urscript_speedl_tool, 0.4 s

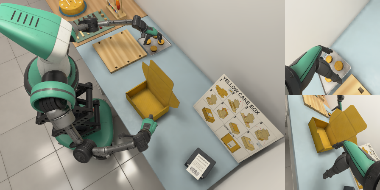R 25 1055 373, 17 98 11, 20 -14 97, 96, tips 15 -12 123, 23 104 125, 6 106 125, -10 40 66, -21 39 60. L 66 1091 1037, 3 100 1, -97 3 -25, 96, tips 15 12 123, 23 -104 125, 7 -106 125, -10 -40 66, -22 -39 60. Base. Camera 1965, 0 88 48, 100 1 0

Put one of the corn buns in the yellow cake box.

speedl(in_tool([0.000, 0.000, 0.000, 0.00, 0.00, 0.00]), a=5) # right
rq_move(0) # right
set_thumb([0.000, 0.000, 0.000]) # right
set_index([0.000, 0.000, 0.000]) # right
set_middle([0.000, 0.000, 0.000]) # right
set_ring([0.000, 0.000, 0.000]) # right
set_little([0.000, 0.000, 0.000]) # right
speedl(in_tool([-0.018, -0.016, 0.036, -0.04, 0.00, -0.17]), a=5) # left
rq_move(28) # left
set_thumb([0.000, -0.026, 0.002]) # left
set_index([-0.001, 0.029, 0.001]) # left
set_middle([0.001, 0.025, -0.001]) # left
set_ring([0.000, 0.000, 0.000]) # left
set_little([0.000, 0.000, 0.000]) # left
set_base([0.000, 0.000, 0.000])
